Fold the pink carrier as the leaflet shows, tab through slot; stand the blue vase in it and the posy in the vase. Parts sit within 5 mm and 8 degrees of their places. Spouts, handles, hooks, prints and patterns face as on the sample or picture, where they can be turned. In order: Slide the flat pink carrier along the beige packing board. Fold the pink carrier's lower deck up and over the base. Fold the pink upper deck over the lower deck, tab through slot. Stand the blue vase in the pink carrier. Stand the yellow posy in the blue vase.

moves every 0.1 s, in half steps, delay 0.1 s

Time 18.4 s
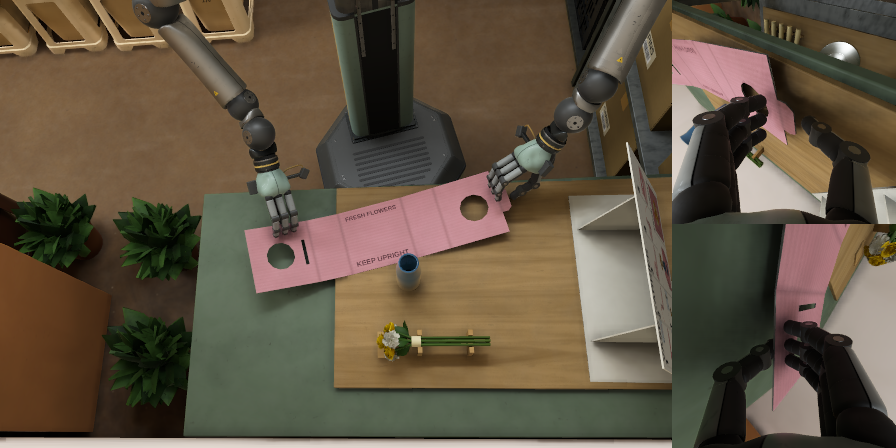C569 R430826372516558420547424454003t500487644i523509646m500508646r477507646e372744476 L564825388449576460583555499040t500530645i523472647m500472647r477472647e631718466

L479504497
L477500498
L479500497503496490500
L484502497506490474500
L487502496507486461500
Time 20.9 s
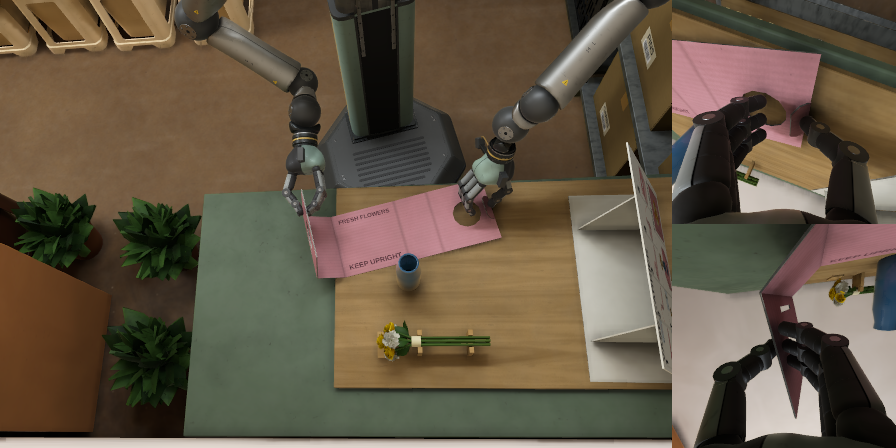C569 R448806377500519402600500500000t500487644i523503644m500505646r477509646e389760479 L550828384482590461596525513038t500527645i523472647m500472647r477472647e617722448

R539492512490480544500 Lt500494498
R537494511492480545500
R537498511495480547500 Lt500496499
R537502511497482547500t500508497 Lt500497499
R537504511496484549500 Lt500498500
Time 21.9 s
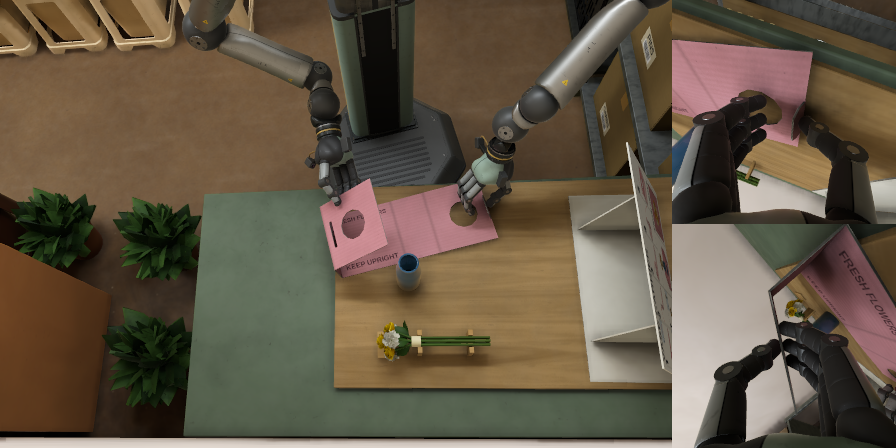C569 R468807382514519403559577524000t500489644i523503644m500505646r477507646e393763473 L549828384481590461596526513037t500527644i523472647m500472647r477472647e617722448

R535528510498494550500 Lt500501500
R527524509499496539500 Lt500502501
R513512504498498519500
hold
Lt500501500
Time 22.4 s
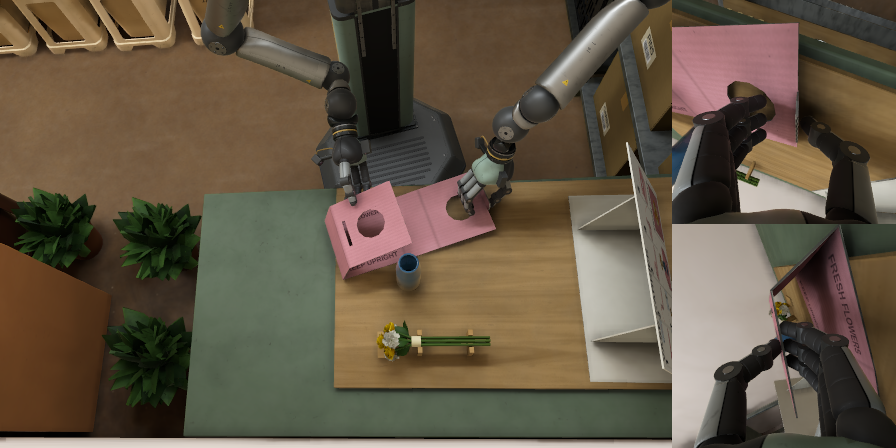C569 R475812383511522403530592524000t500489644i523504645m500506646r477507646e402768473 L549828384481590461596526513039t500529645i523472647m500472647r477472647e617722448

Rt500506498i500496498
hold
R497500501
R491500500
R484502497 L499498502
R486502498 L497490512499496502500
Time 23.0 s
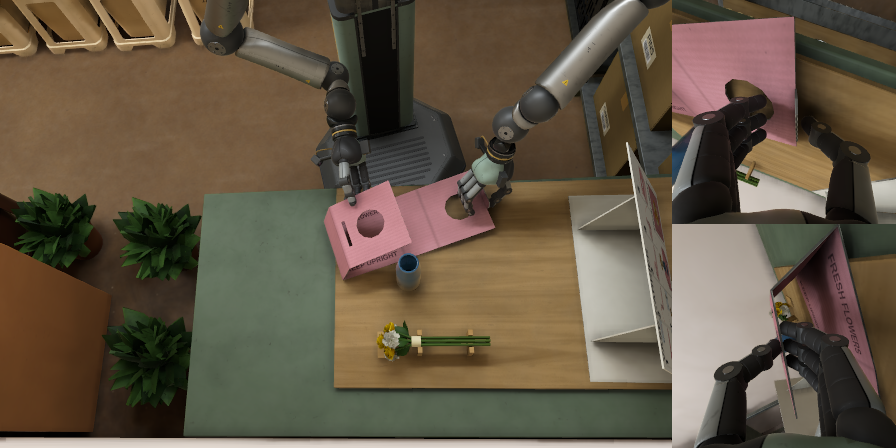C569 R474812383511522403530592524000t500489644i523504645m500505646r477506646e402767473 L549828384481590461596526513040t500529645i523472647m500472647r477472647e617722448

L491478527499490506500
L506474529502492510500i500501500
L527480522506498512500
L532492520511498510500
Rt500506498i500495497 L523504527514492507500e510488507
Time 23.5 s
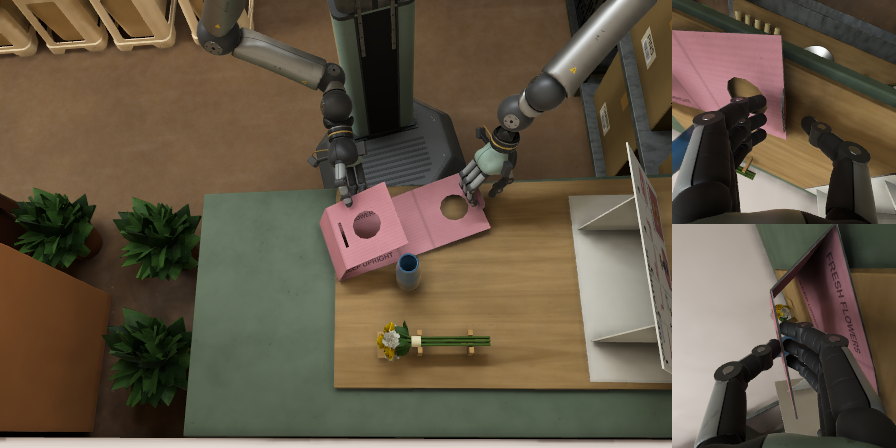C569 R472812383511522403530592524000t500489644i523504645m500505646r477506646e401767473 L551824389477590462593531518040t500529645i523472647m500472647r477472647e623720453

L506508534517488506500
L490506544519486507500
L483504549519486507500
L482506551517486506500
L487504536511490505500
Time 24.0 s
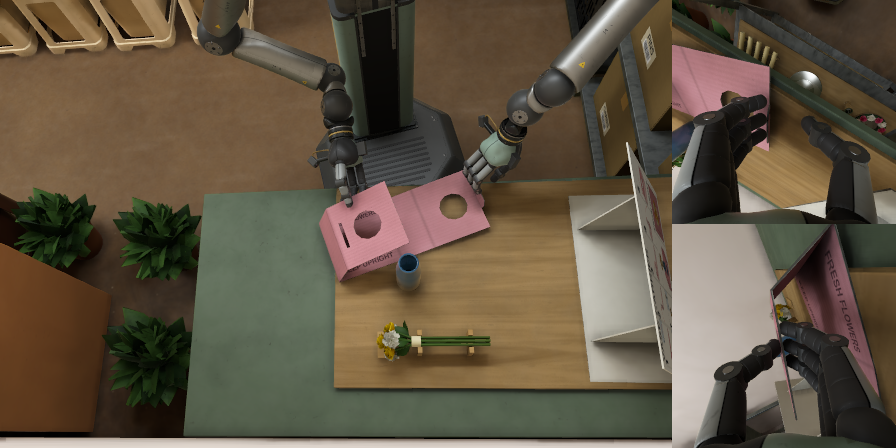C569 R472812382511522403530592524000t500489644i523504644m500505646r477506646e401767473 L552825399474593474588534533040t500529645i523472647m500472647r477472647e624719456

L495502515505496503500
hold
hold
Ri500494496m500499499r500494497 L490498511
L480496519
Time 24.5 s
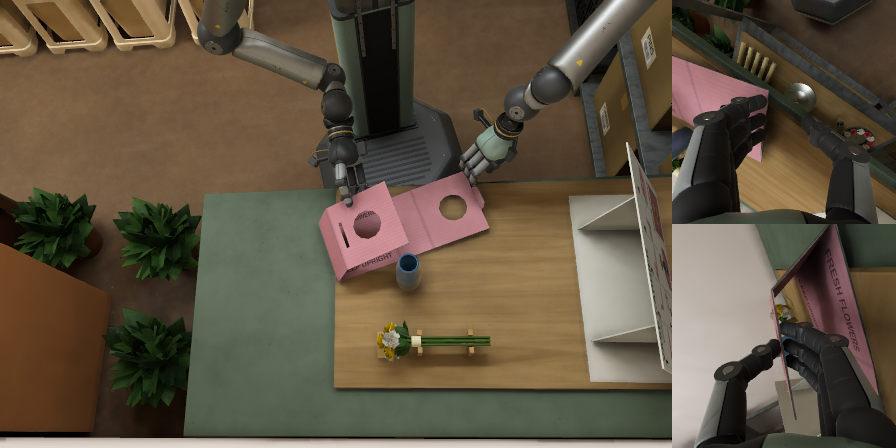C569 R473812383511522403530592524000t500489644i523504644m500505646r477506645e401767473 L551826403473594478586534538040t500529645i523472647m500472647r477472647e624720456

L468496511500498500500
L460500496500494500500
L462506486
L468512483
L484508488e483504481
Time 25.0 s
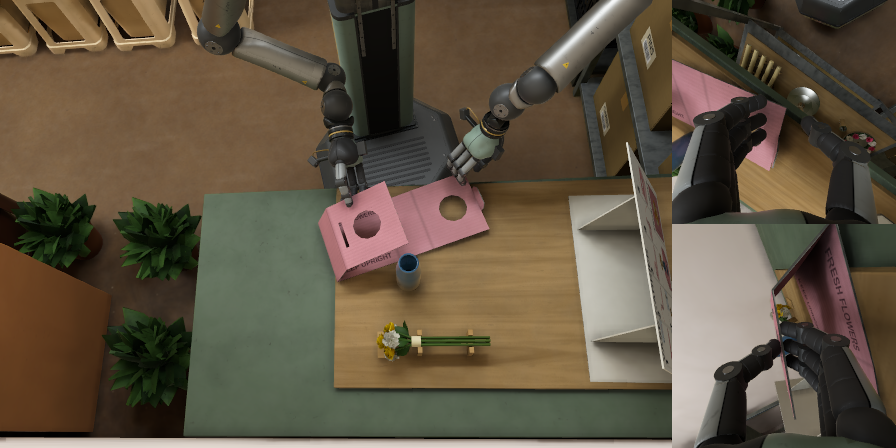C569 R473812383511522403530592524000t500489644i523504644m500506646r477506645e401767473 L543827404473594477585534541040t500529645i523472647m500472647r477472647e621723453

hold
hold
hold
Ri500493496m500499500
hold
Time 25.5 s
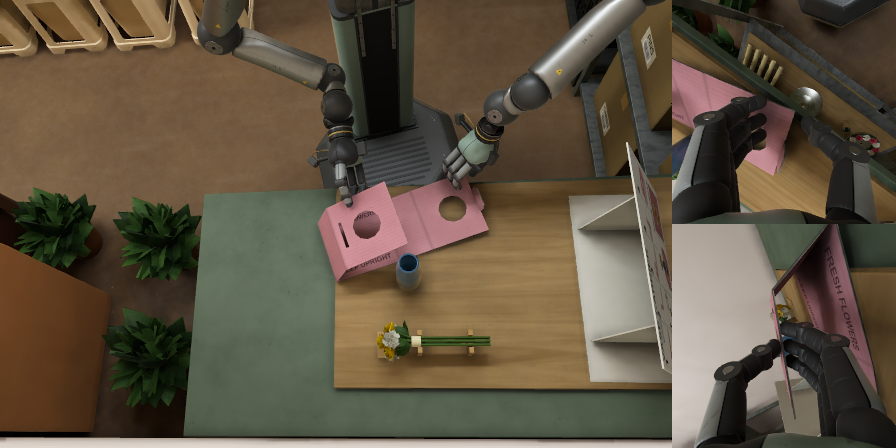C569 R473812383511522403530592524000t500489644i523504644m500506646r477506645e401767473 L541828402474594477585534541040t500529645i523472647m500472647r477472647e619724451

L501486503
R499498502 L505472503498502499500
R497490501504500497500 L517464497495508497500
R496480500505502494500 L529466490489516495500
R491474500506504478500 L544476481484522492500
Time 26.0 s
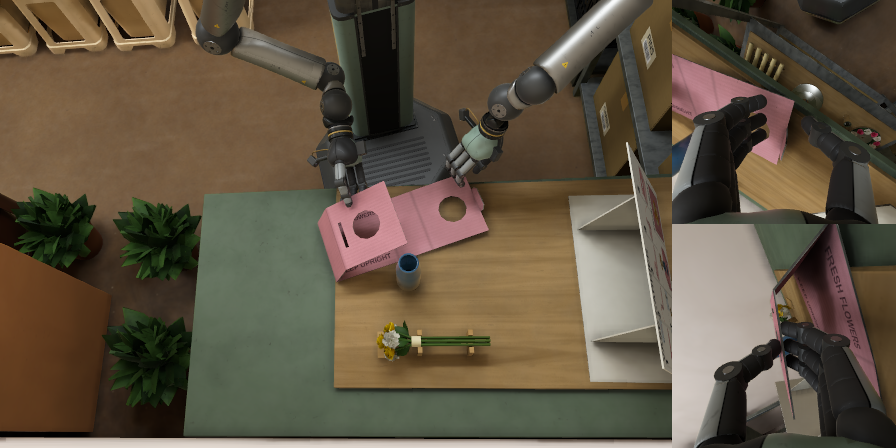C569 R472811382512523403532591526000t500489644i523504644m500506646r477506645e400766472 L544822401474593476587534536040t500529645i523472647m500472647r477472647e621721452

R486474498507506463500 L555488478480526490500
R481478498506506456500 L560494476478528490500
R478482496505508453500 L560500476478528491500
R478484496503510453500 L544504483483522494500e515486519
R473486496503510453500 L526506492491514496500e507492508
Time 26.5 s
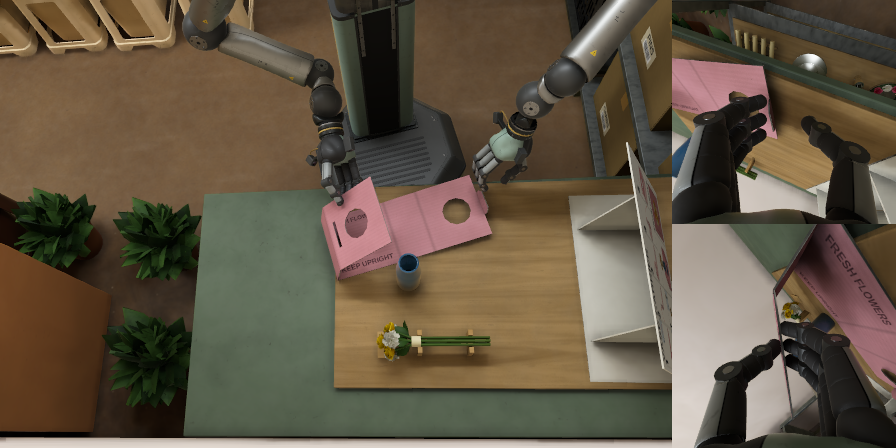C569 R468805381514523404564572527000t500489644i523504644m500506646r477506645e393762473 L559820395474590465595530508040t500529645i523472647m500472647r477472647e628716460

R470490494505512453500e479486499 L512504494495506497500e501498503
R464494492505514453500
R462496491505516453500
R460500490506516454500
R460504490508518455500i500495498r500491496
